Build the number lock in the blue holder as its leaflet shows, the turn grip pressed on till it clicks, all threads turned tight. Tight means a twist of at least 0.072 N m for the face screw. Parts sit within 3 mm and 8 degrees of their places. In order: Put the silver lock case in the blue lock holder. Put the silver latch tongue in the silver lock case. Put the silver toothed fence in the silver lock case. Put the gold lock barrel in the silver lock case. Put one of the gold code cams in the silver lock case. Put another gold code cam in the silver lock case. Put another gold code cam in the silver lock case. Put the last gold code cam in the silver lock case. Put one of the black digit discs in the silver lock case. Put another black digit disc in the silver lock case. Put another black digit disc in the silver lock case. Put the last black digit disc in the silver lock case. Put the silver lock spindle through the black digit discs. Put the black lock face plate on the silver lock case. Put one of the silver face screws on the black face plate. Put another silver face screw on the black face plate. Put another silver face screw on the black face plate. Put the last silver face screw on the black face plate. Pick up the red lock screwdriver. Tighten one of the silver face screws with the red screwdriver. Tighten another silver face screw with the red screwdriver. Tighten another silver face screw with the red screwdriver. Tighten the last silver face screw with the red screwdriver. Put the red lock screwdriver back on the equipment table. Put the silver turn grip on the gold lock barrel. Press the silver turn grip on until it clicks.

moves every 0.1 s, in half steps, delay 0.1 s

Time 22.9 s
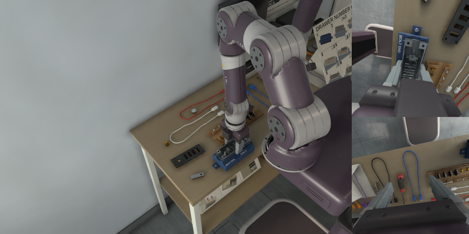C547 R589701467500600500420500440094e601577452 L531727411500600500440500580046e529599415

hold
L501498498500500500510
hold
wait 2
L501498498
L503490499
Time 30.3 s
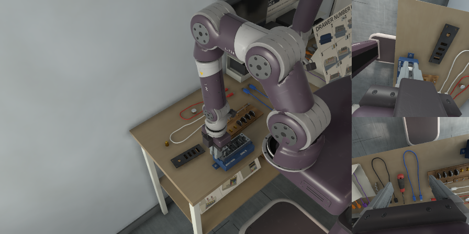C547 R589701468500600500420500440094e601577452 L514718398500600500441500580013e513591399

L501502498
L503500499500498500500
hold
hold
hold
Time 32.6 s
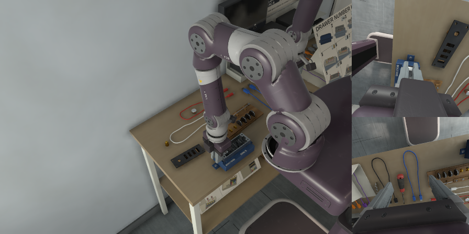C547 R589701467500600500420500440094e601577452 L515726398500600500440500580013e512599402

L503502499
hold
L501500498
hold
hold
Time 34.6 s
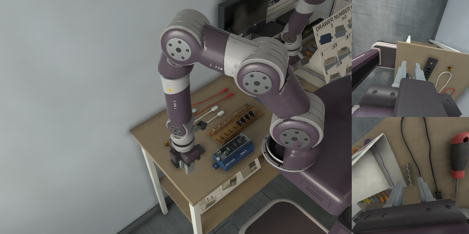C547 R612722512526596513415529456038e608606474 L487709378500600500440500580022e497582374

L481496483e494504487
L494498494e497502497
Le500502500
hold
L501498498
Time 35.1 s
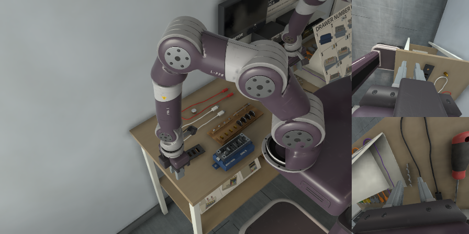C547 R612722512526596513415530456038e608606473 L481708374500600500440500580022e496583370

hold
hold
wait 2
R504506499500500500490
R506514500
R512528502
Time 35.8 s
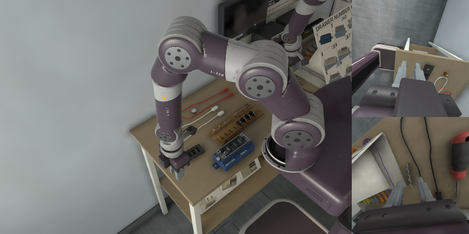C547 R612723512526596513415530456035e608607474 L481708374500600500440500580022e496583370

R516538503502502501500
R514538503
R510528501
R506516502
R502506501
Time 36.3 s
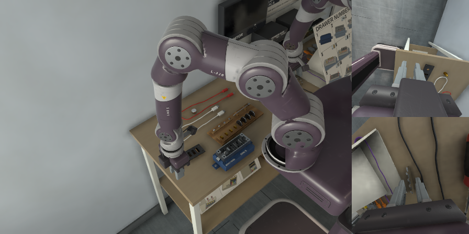C547 R615732513527595513415530457028e610615476 L481708374500600500440500580022e496583370

hold
hold
hold
R503498499500500500472
hold
hold
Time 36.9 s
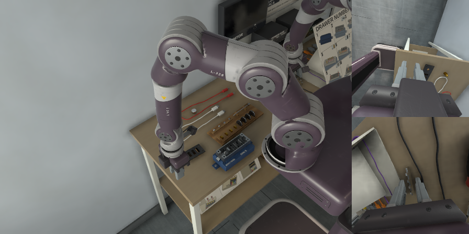C547 R615732513526595514415530457018e610616476 L481708374500600500440500580022e496583370

hold
hold
hold
R497488497
R492474493
R481452487
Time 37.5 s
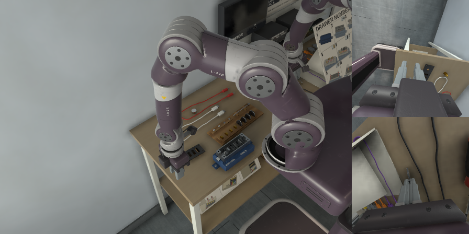C547 R615731513526595514415530457003e610615476 L481708374500600500440500580022e496583370

R469436481499500502500
R457438472494508511500
R445452464489514519500
R431460455487520525500
R415464445488524530500
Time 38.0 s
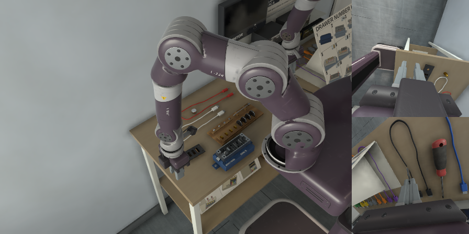C547 R604717506518598509410520462003e606601471 L481708374500600500440500580022e496583370

R404468430489528530500
R395474419493534525500
R395482412497540516500
R398488409497546508500
R403492407499546504500
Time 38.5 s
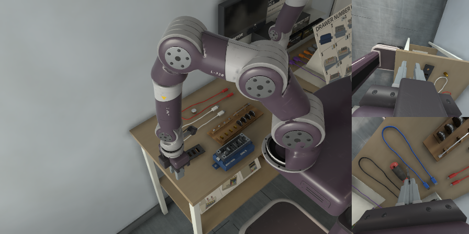C547 R578711486501600501400501491003e597591462 L481708374500600500440500580022e496583370

R407494404499546502500
R411496399497544501500
R416496394497544501500
R422496390499544502500 L503498499
R428498386499546502500
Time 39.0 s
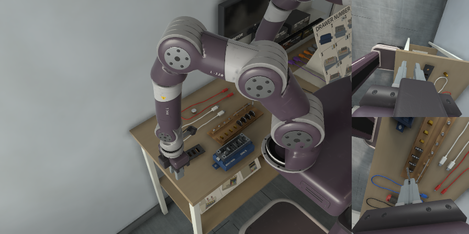C547 R554710459501600501405501532003e581590445 L481708374500600500440500580022e496583370

R434498381499544502500
R439498383499544502500
R450500395499548502500
R457502411499550504500
R465504424497538503500
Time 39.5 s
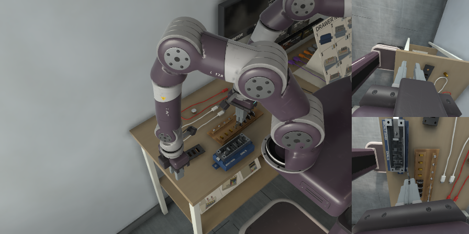C547 R538710430501600501427500568003e570591425 L481709374500600500440500580022e496583370

R470508434497522501500
R477516452499512502500
R486520468499508502500
R493516483499506502500
R498508495
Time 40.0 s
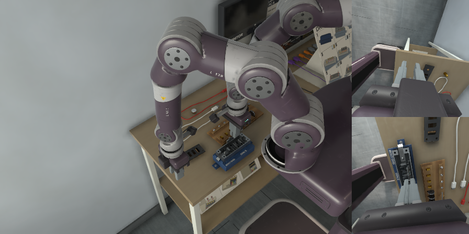C547 R531714416500600500439500579003e566596415 L481709374500600500440500580022e496583370

R503502499500502500500
hold
R503498499
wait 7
R504498501
hold
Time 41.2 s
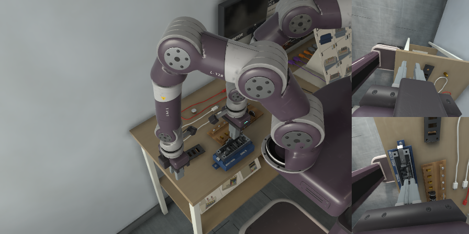C547 R531714416500600500440500580003e565597414 L481709374500600500440500580022e496583370

hold
hold
R500500500
R499502502
R497504501
R497506501
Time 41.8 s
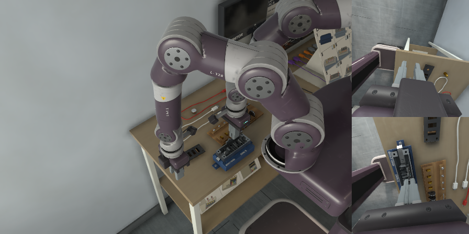C547 R531715416500600500440500580003e565597415 L481708374500600500440500580022e496583370

R497506501
R499506502500498500500
R499506502
R500506500
R503508499
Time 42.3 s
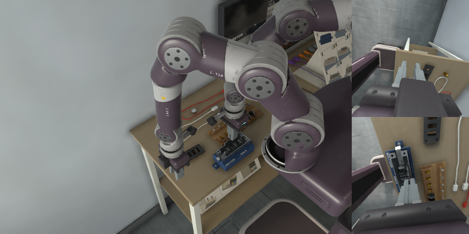C547 R530717417500600500439500579003e564600415 L481709374500600500440500580022e496583370

R503508499
R502508501
R502508501
R504506501
R504506501
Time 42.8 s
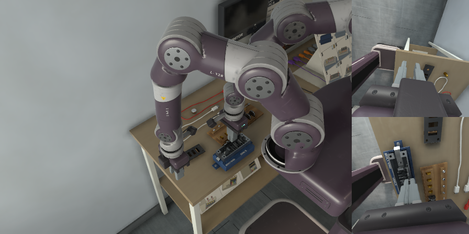C547 R530720417500600500439500580003e563602415 L481709374500600500440500580022e496583370

R504506501
R504506501
R504504501
R504504501
hold
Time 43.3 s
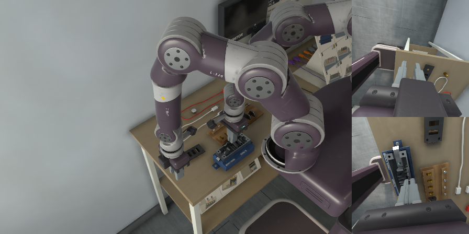C547 R530721417500600500440500580003e563603415 L481709374500600500440500580022e496583370

hold
hold
R504500501500500500510 L502498505500506500522
R504498501500500500509 L500500511500516500500
R502486501 L498502518500530500500
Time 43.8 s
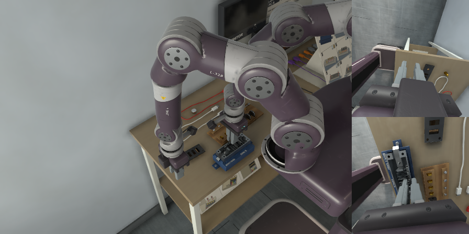C547 R530722417500600500440500580014e563604416 L481709374500600500443500582035e496583370

R502472501 L497502527500542500500
R509456505 L496504535500556500500
R523444514 L494506540500566500500
R547450536 L493506544500572500500
R569464556 L492504546499572502500
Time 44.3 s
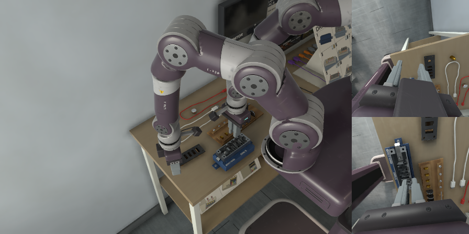C547 R533712420500600500439500580012e566596416 L478710383500600500488500599044e496585376

R591478574 L492504548499572502500
R602490583 L492506546500572500500
R609496587 L493506544500572500500
R609498587 L492506546502572501500
R611500588 L492506546502572501500
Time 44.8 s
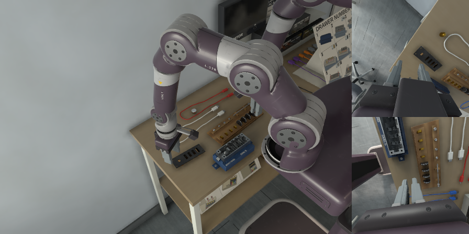C547 R557708441499600500440500580012e578586431 L476713395500600499553500585044e497589384

R612500586500500500500 L493506544502572501500
R614500585 L493504544500570500500
R616498581 L492504542499568502500
R620498576 L494504534501564503500
R622500570 L497504527502562501500
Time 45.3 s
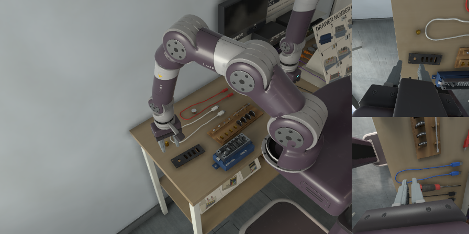C547 R586708464499600499439500580012e595584450 L473715407500600500594500535044e497593391

R622500562 L496502524500566500500
R620500551 L496502524499570502500
R603500534 L496502522499572502500
R582500520 L496502522500572500500
R552500510 L496502518500568500500
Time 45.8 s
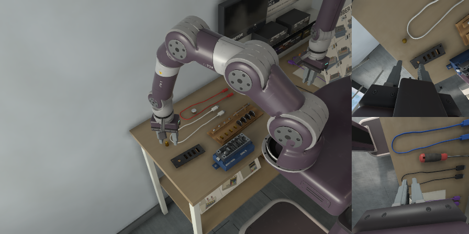C547 R615709477499600500440500580012e618584462 L472716414500600500596500473044e498596395

R526498505 L497502516500562500500
R512498502 L495504515502548501500
L495506520502534501500
R503500499500500500500 L494510536500528500500
L491516550500526500500
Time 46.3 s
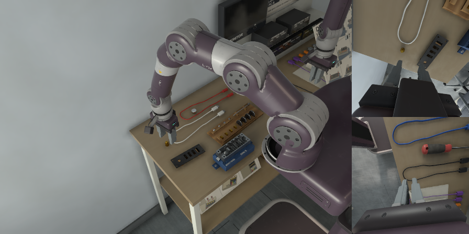C547 R621709479500600500439500580012e623584464 L470717419500600500574500433044e498599398

L492520542500522500500
L495518521502520501500
L497510508501514503500
L500504500501506503500
hold
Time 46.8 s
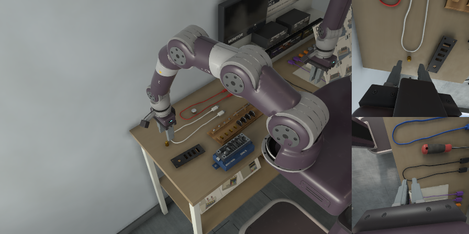C547 R621709479500600500440500580012e623584464 L468722427500600500561500421044e498606402

R501498498
hold
L501498498
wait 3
R499498497
hold
hold
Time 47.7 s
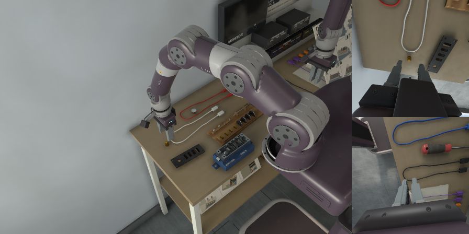C547 R620709479500600500440500580012e623584463 L468722427500600500561500421044e498606402

hold
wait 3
L499506497500500500484
L497516497
L494532498
L492546497
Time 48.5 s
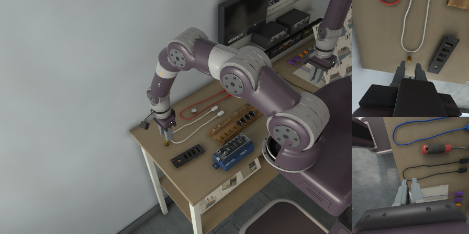C547 R620708479500600500440500580012e623584463 L468725427500600500561500421028e498607402

L494544498
L499536497
L501520498
L501508498
hold
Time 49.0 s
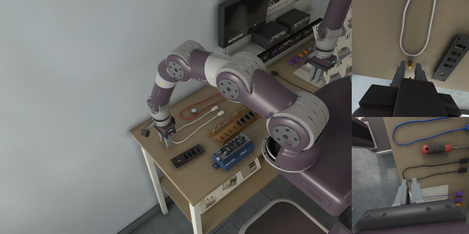C547 R620708479500600500440500580012e623584463 L467734426500600500561500421028e496617403

hold
L501498498500500500472
hold
hold
hold
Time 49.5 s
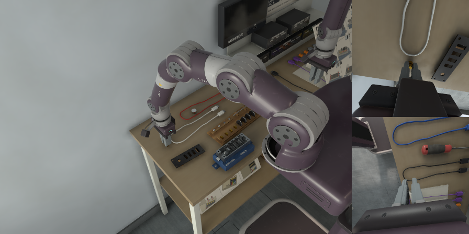C547 R620709479500600500440500580012e623584463 L467734426500600500561500421010e496617403

L503498499
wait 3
L501486498
L501472498
L503448497500488500500
L508428496500474500500
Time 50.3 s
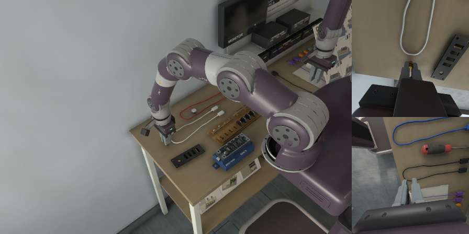C547 R620709479500600500440500580012e623584463 L467732426500600500561500421009e496615403

L523422489501464498500
L539428484501462498500
L547448481499464497500
L547466481499468497500
L542482483501464498500
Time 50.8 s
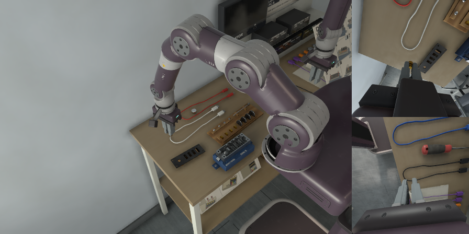C547 R620709478500600500440500580012e623584463 L474714424499600500581501442009e502597400

L539490484501458498500
L539494484501456498500
L542496483500456500500
L550498479500458500500
L560498474501460498500
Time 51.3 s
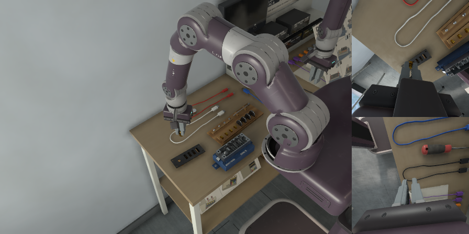C547 R620709479500600500440500580012e623584463 L484712420500600500597501476009e506590400

L574498469501458498500
L584500466499454497500
L572500470499458497500
L554500479501462498500
L545500482500458500500
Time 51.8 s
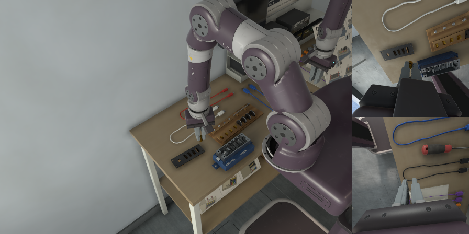C547 R620709479500600500440500580012e623584463 L503711412500600500599500515009e514586401

L542500483500454500500
L539500484500458500500
L538502484500466500500
L545506482500476500500
L552510478501486498500
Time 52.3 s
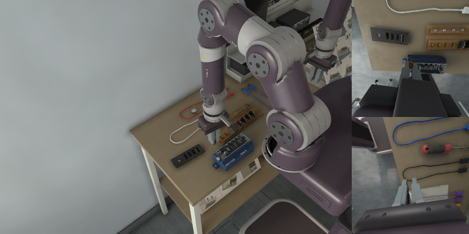C547 R620709479500600500440500580012e623584464 L514712408499600500587501550009e518585403

L545514482501490498500
L530518487501490498500
R501500498 L513516492501492498500
L503508497500496500500
hold
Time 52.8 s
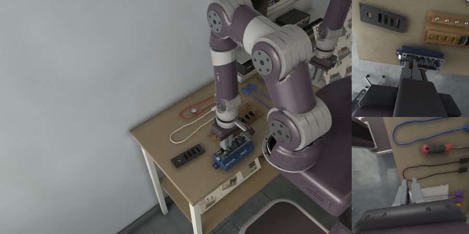C547 R621709479500600500440500580012e623584464 L523716405500600500580500559009e523588405

hold
hold
hold
hold
hold
L499502497
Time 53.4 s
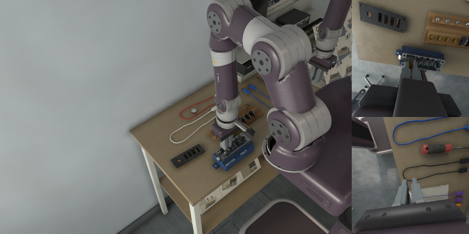C547 R621709479500600500440500580012e623584464 L523716405500600500580500560009e523589406

L499504496
L499506496
L499506496
L501506496
L501506498
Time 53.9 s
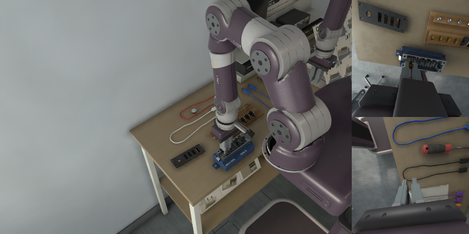C547 R621709479500600500440500580012e623584464 L523718404500600500580500560009e522590406

L501508498
L501508498
L501508498
L500508500
L501508498
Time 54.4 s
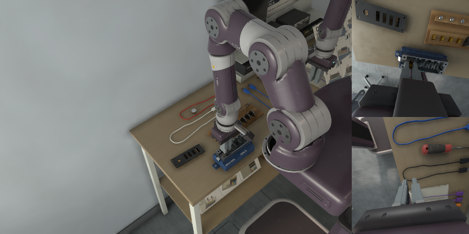C547 R621709479500600500440500580012e623584464 L523720404500600500580500560009e522593407

L501508498
L499506497
L499506497
L501504498
hold
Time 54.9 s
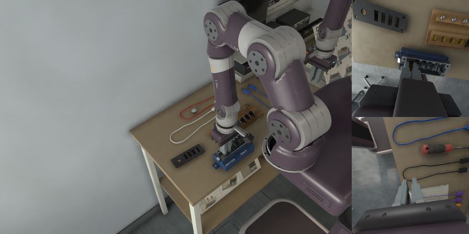C547 R621709479500600500440500580012e623584464 L523722404500600500580500560009e521595408

hold
hold
L501498498500500500511
hold
hold
hold
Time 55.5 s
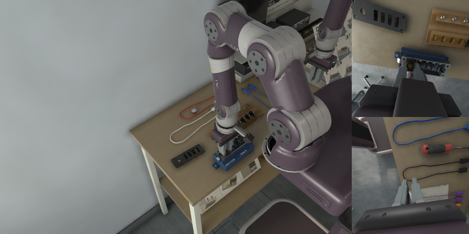C547 R621709479500600500440500580012e623584464 L523722404500600500580500560020e521595408

L501494498
L501482498
L501474504
L500472517500498500500
L501478540500498500496
L501488570500496500500
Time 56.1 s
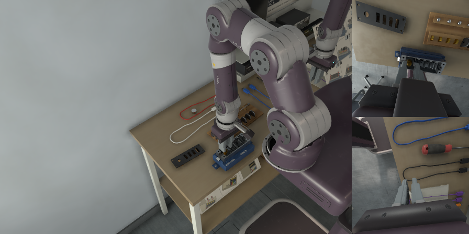C547 R621709479500600500440500580012e623584464 L523718406500600500580500560020e523591407

L502498585
L500506589501496498500
L499512574502496501500
L500518549
L500516523502498501500
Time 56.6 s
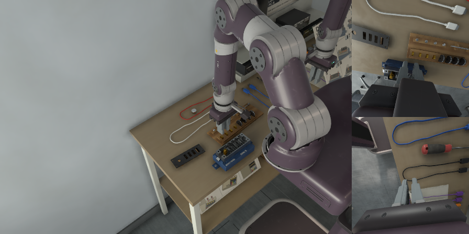C547 R620709479500600500440500580012e623584464 L523719426500600500578500563016e529592415

L500510506
L501504498
hold
hold
hold
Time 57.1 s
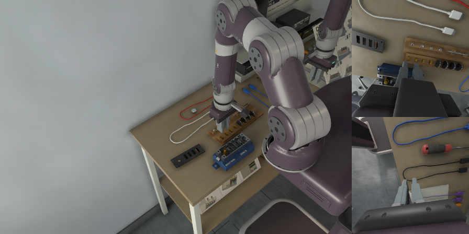C547 R621709479500600500440500580012e623584464 L523721430500600500577500564016e529595417

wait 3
L499506497
L498516495
L496532492
L494542492
L496540494
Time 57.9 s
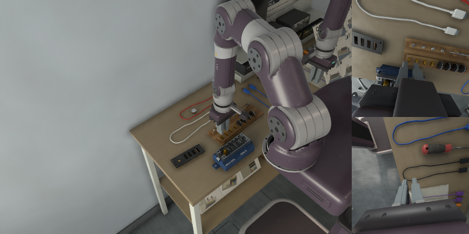C547 R621709479500600500440500580012e623584464 L523725429500600500577500564016e528599418

L499530497
L499518497
L501508496
hold
hold
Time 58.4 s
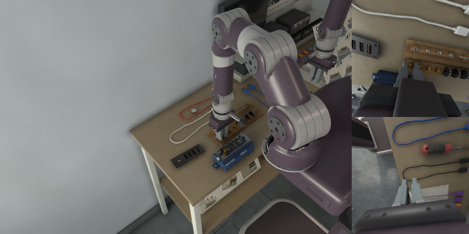C547 R621709479500600500440500580012e623584464 L522733429500600500577500564016e526606419

hold
L498498499500500500483
hold
hold
hold
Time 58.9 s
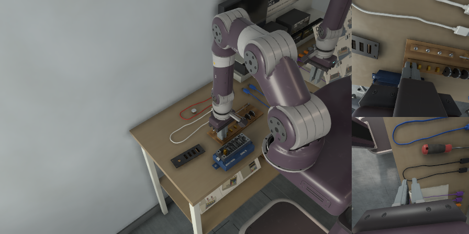C547 R621709479500600500440500580012e623584464 L522732429500600500577500564005e526606419

hold
hold
Re499500502 L501488498e507494487
L501476498e507480486
L501454496
L500436494
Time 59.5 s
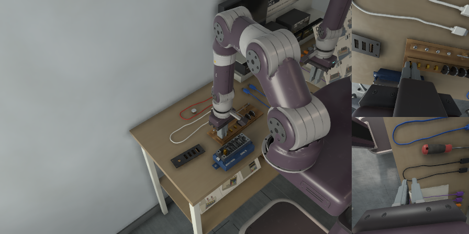C547 R621709479500600500440500580012e623584464 L522729429500600500577500564006e527604418

L504434482498502499500
L507442468
L512460447500504500500
L517480428500504500500
Re501500498 L519498422498504499500e491490488
